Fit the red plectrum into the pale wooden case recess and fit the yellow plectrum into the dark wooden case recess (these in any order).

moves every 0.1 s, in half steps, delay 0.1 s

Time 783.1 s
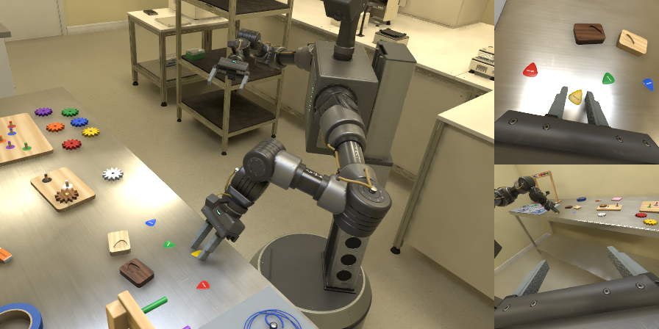C533 R492658623476534409403493523110e536664733 L485690441446578468449500586033e574642435

hold
hold
L502500500500500500490
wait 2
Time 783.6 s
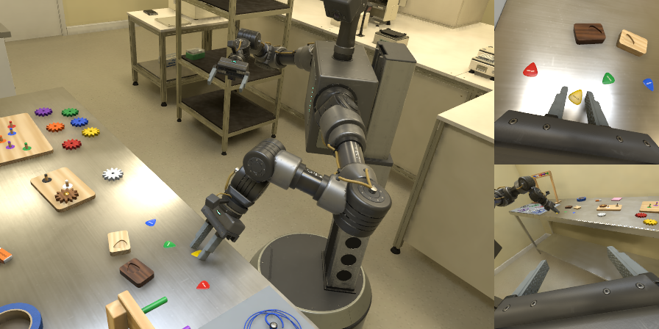C533 R492658623476534409403493523110e536664733 L485690441446578468449500586025e574642435

L500500500
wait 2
L498492500500510500500
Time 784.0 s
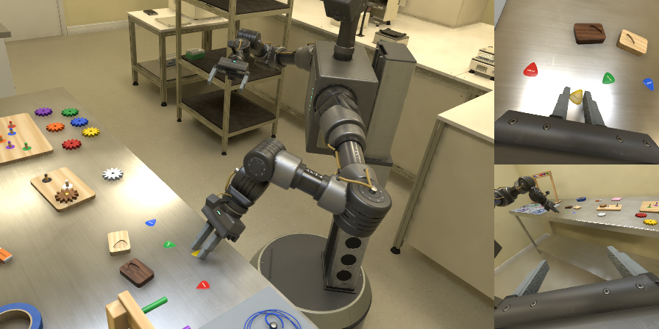C533 R492658623476534409403493523110e536664733 L485690441446578468449500586025e574642435

L496484499500520500500
L489470494500530500500
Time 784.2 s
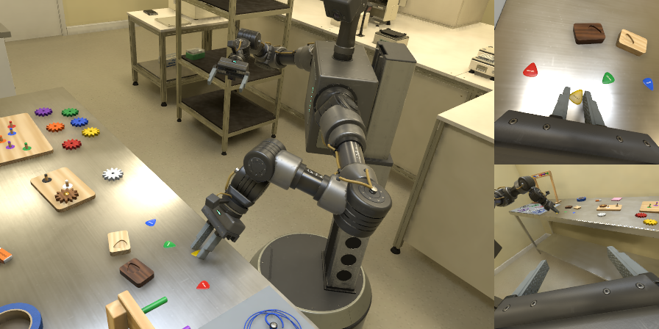C533 R492658623476534409403493523110e536664733 L485689441445578470452500588025e576644435

L479460489500534500500
L466460481500538502500
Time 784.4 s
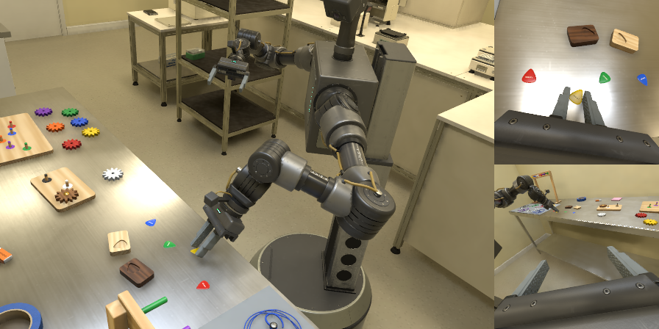C533 R492658623476534409403493523110e536664733 L483685440442578477463500593025e577645435

L459468478500538502500
L453478473500538500500
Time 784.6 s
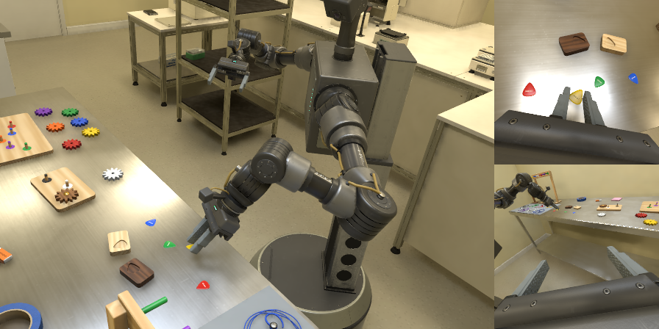C533 R492658623476534409403493523110e536664733 L479681438439578485476500597025e576645435

L451486471500536500500
L449492471500536500500
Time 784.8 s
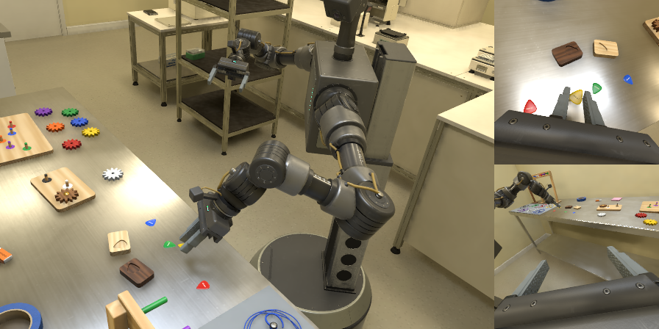C533 R492658623476534409403493523110e536664733 L474679435438578493489500599025e573643435

L449496471500538502500
L449502471500538502500
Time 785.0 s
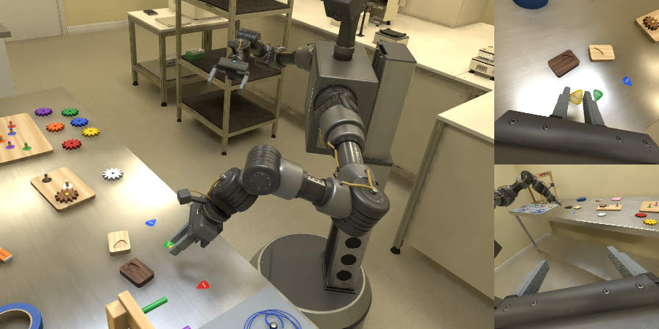C533 R492658623476534409403493523110e536664733 L469679432438578502502500600025e569640435

L450504469500538500500
L449508471498538500500
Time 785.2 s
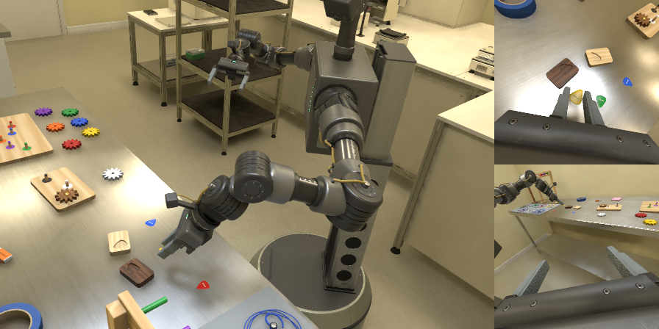C533 R492658623476534409403493523110e536664733 L464679429438578511516499599025e563635435

L451514473498538500500
Re500502500 L459518476500536502500e418442521
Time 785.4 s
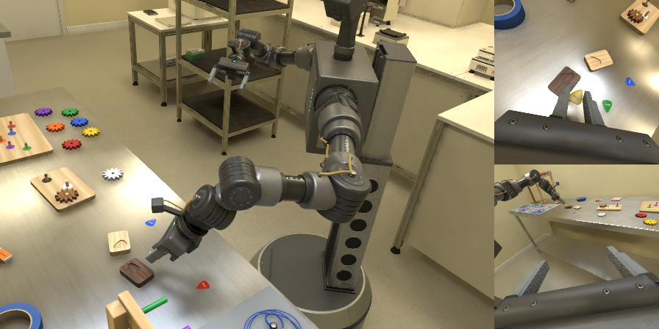C533 R492658623476534409403493523110e536664733 L458680427440578519530500595025e554630437

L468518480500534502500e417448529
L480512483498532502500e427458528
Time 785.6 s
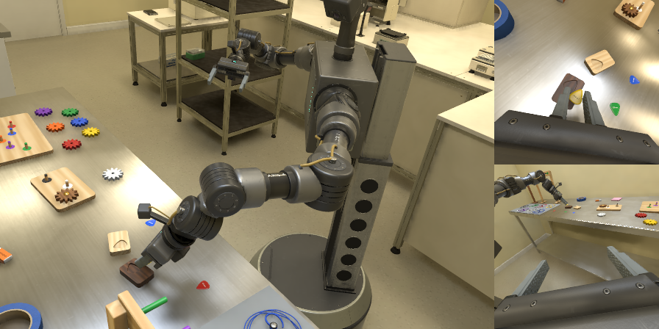C533 R492658623476534409403493524110e536664733 L454682425443578527542499591025e546624440

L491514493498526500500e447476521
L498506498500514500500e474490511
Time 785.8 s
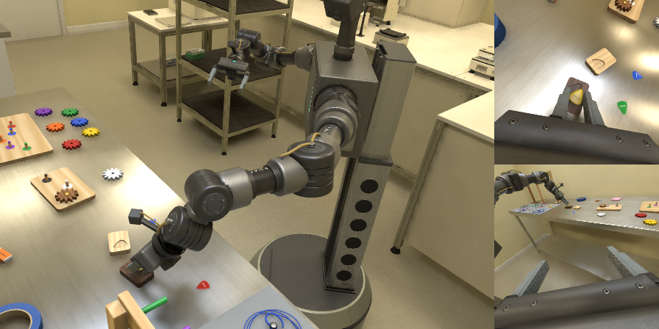C533 R492658623476534409403493524110e536664733 L452684423446578532552500586025e540621442

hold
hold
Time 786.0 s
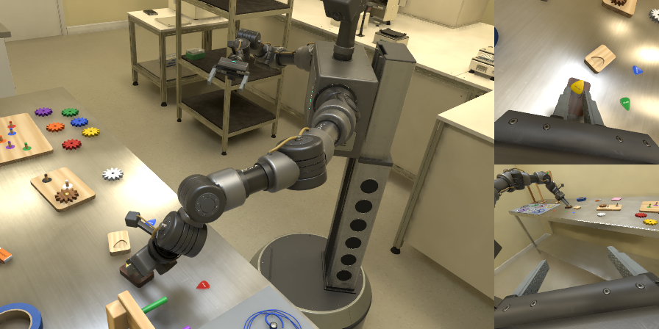C533 R492658623476534409403493523110e536664732 L452684423448578535555500583023e539621443

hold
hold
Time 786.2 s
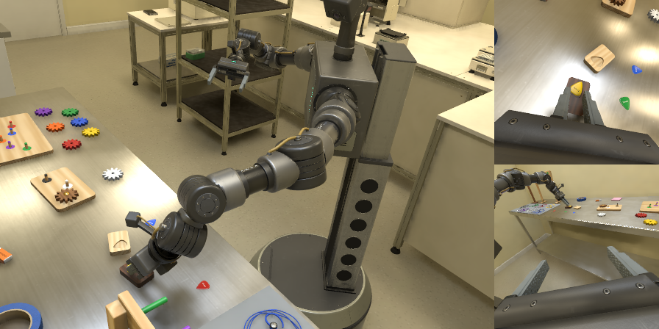C533 R492658623476534409403493523110e536664732 L453684423448578535555500583023e539621443

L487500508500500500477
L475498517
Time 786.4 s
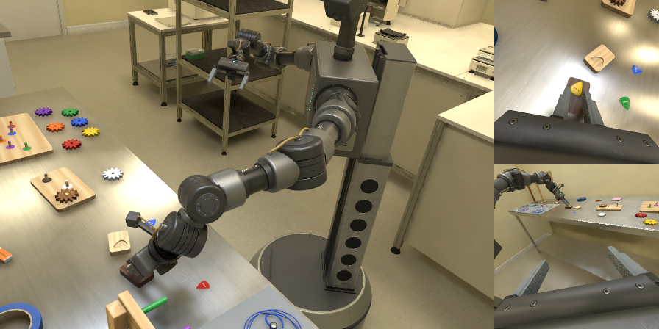C533 R492658623476534409403493523110e536664732 L452684423448578535555500584023e538621443

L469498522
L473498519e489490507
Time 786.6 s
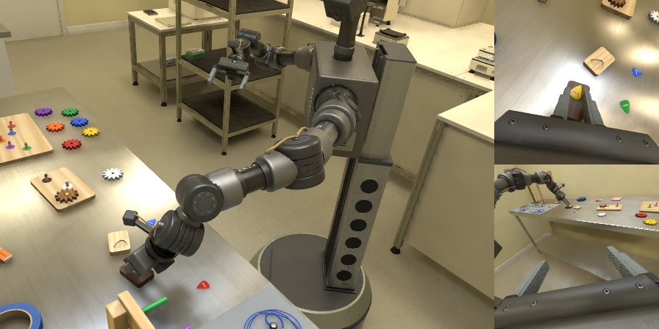C533 R492658623476534409403493523110e536664732 L449684425448578535555500583015e536621444

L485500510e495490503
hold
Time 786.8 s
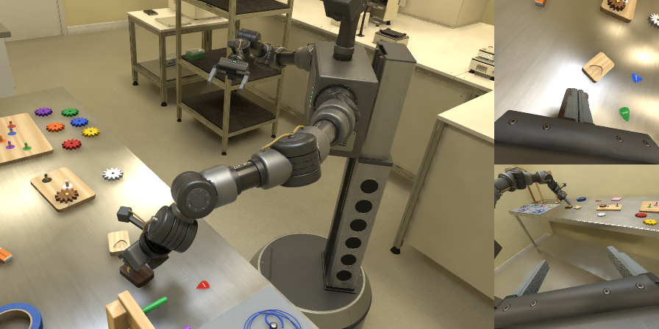C533 R491658623476534409403493523110e536664732 L447684427448578535555500583000e535619445

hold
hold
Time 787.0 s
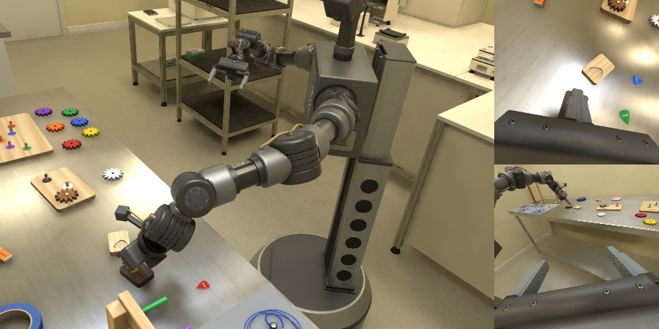C533 R492658623476534409403493523110e536664732 L446684427448578535555500583000e536619445

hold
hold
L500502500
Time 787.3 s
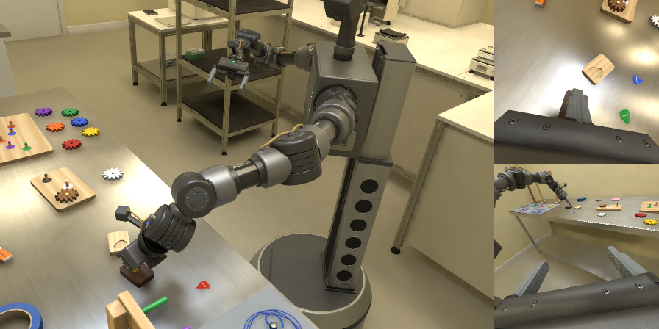C533 R492658623476534409403493523110e536664732 L446684427448578535555500583000e536619445

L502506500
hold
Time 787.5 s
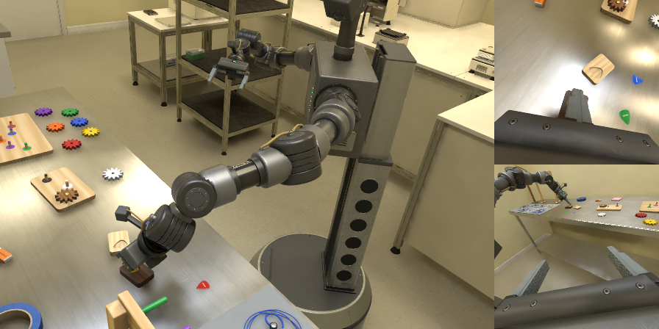C533 R492658623476534409403493523110e536664732 L447685427448578535555500583000e536620445

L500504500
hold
